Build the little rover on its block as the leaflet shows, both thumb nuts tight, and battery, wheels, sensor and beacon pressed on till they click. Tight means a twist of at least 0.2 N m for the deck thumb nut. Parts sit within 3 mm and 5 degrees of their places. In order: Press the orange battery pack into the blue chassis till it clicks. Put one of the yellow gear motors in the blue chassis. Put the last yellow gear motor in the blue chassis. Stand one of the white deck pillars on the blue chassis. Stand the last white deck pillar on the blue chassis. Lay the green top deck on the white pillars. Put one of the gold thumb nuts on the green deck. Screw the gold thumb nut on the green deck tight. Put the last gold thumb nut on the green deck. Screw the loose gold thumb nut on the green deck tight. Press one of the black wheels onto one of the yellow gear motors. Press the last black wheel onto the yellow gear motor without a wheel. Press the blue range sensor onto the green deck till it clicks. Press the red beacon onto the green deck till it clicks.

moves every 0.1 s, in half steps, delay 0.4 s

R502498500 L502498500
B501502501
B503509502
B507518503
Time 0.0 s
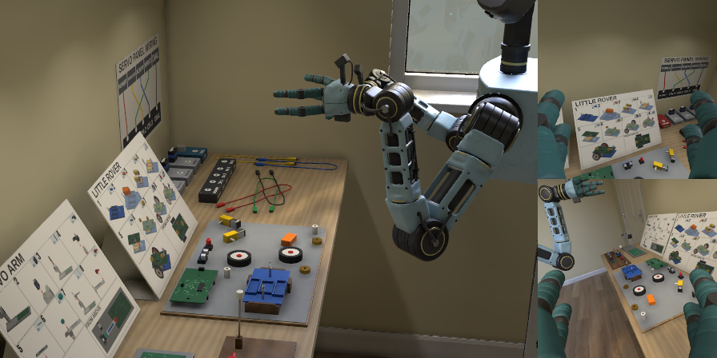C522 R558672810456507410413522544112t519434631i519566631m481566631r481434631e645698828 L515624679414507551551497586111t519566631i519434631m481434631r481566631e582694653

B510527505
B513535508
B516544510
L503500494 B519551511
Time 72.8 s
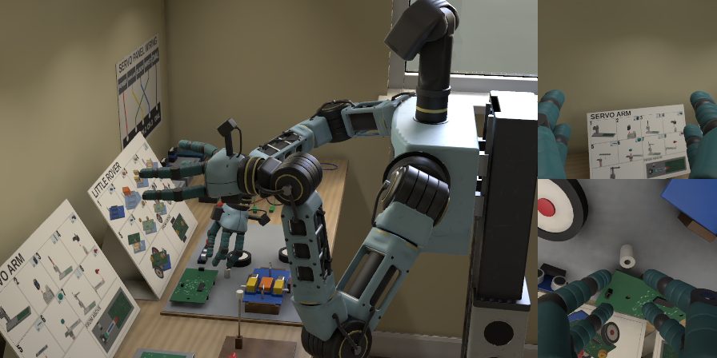C522 R472729695469594488535500406028t519478631i519522631m481522631r481478631e545663752 L460624569407507537537497593111t519566631i519434631m481434631r481566631e529694553

R503514500e497506495
Re499504498
Rt500505500i500495500m500495500r500504500
hold
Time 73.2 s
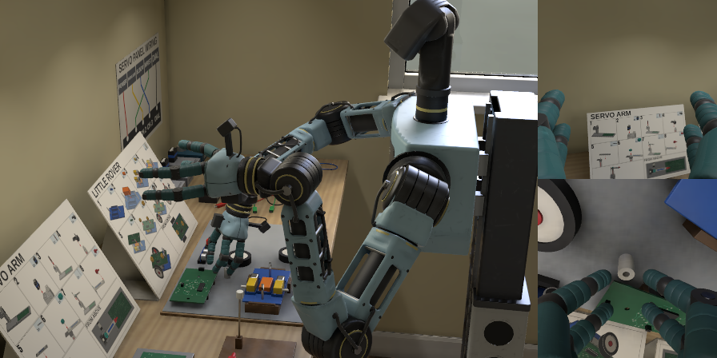C522 R472734694470595488535500406028t519478631i519522631m481522631r481478631e545664751 L460624569407507537537497593111t519566631i519434631m481434631r481566631e530694553

Rt500506500m500495500r500504500
Rt500505500i500495500m500495500r500504500
Ri500496500m500496500r500504500
Rt500501500i500499500m500499500r500502500
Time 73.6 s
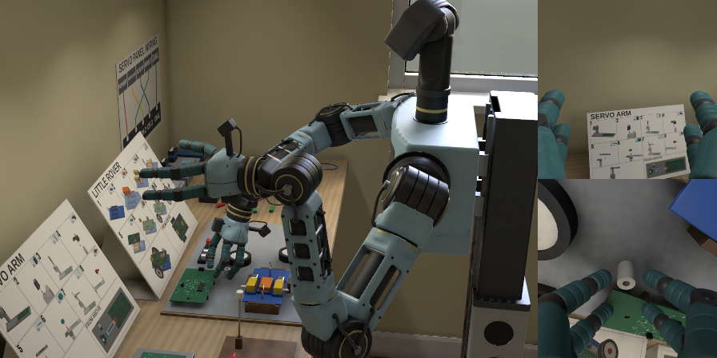C522 R473736694469594488535500406024t519480631i519521631m481520631r481479631e545665751 L460624569407507537537497593111t519566631i519434631m481434631r481566631e529694553

Rt500506498i500493498m500493498r500507498
Rt500510496i500486494m500486494r500513495
Rt500512495i500483493m500484493r500515494
Rt500508496i500486494m500490495r500509496
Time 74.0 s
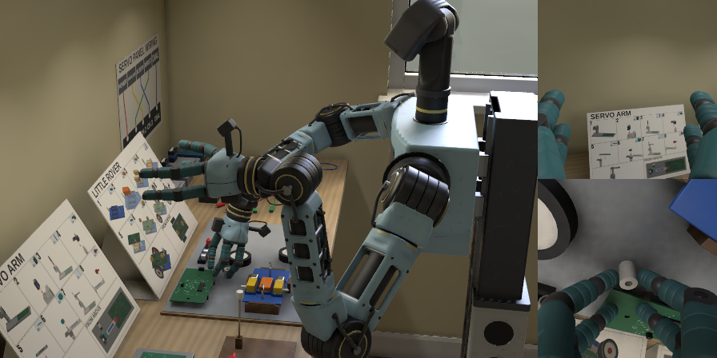C522 R473736694469594488535500406014t519485631i519516631m481515631r481484631e545665751 L460624569407507537537497593111t519566631i519434631m481434631r481566631e529694553

Rt500507497i500489496m500497499r500503499
Rt500506498i500491497m500499500r500501500
Rt500505499i500492498m500500501r500500501
R503486500m500500501
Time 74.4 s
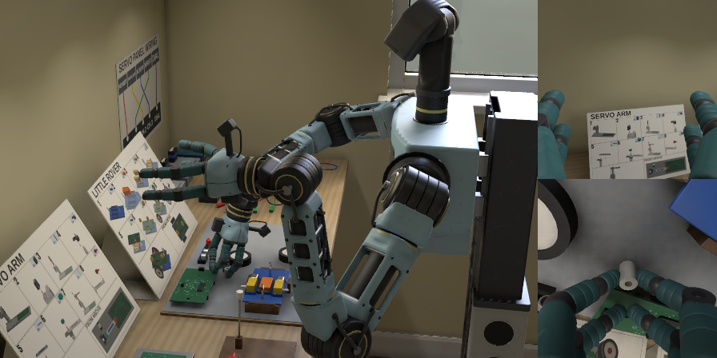C522 R473736694469594488535500406010t519488630i519514630m481505627r481493628e545665751 L460624569407507537537497593111t519566631i519434631m481434631r481566631e529694553

R503464500t500504499i500493498m500501501r500499501
R505440497500496500500t500503499i500495498m500502501r500498501
R509426489500490500500i500496499m500503501r500497501
R520428466500474500500t500502500i500497499m500504501r500496501
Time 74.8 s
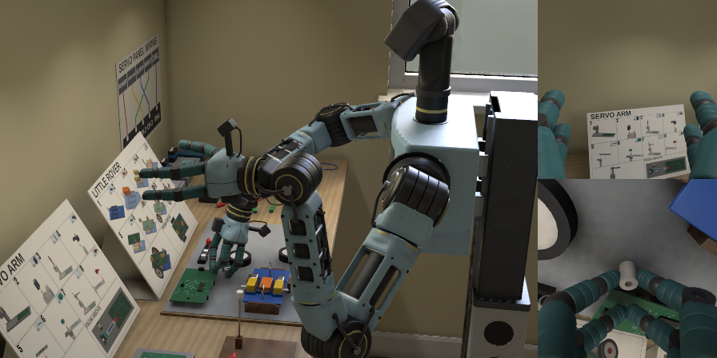C522 R473736694469594488535500406011t519488630i519514631m481506628r481492628e545665751 L460624569407507537537497593111t519566631i519434631m481434631r481566631e529694553

R535442439500454500500i500497499m500504501r500496501
R550462414502436499500t500501500i500498499
R559476400500426500500r500497500
R563482395500420500500m500502500r500498500
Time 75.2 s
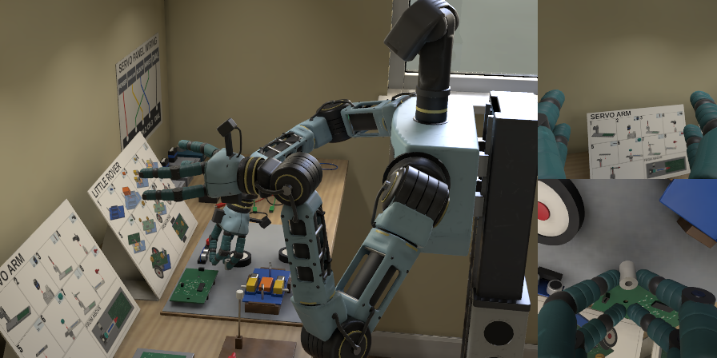C522 R473727693469594487538500408011t519487631i519515631m481508629r481490630e545661752 L460624569407507537537497593111t519566631i519434631m481434631r481566631e529694553

R566484395499418498500e468496471
R566484395499418498500
R565486398499420498500
R559488410499428498500i500499500m500501501
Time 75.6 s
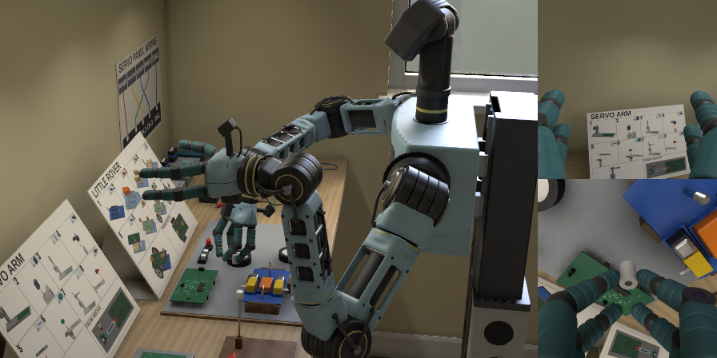C522 R480721682474595480563501422012t519487632i519515631m481511630r481487630e543660751 L460624569407507537537497593111t519566631i519434631m481434631r481566631e529694553

R548490429500444500500
R532492455498462501500i500498499m500500501
R518494477i500498499m500499500
hold
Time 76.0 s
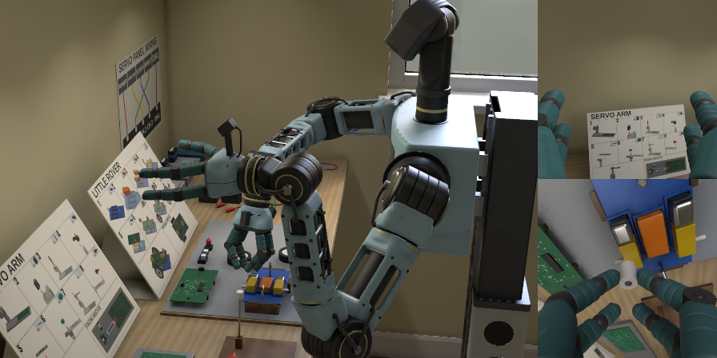C522 R492718663488595470593500463012t519487632i519515631m481513630r481486630e536660744 L460624569407507537537497593111t519566631i519434631m481434631r481566631e529694553

R504498499499498498500
R503500500
hold
hold
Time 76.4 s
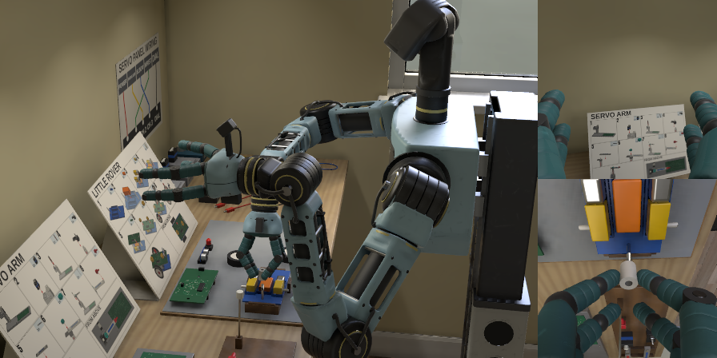C522 R497717655494595468599501483013t519487632i519516631m481513631r481486630e534660741 L460624569407507537537497593111t519566631i519434631m481434631r481566631e529694553

R500508500m500501500
R500516500
R500526500
R501532502
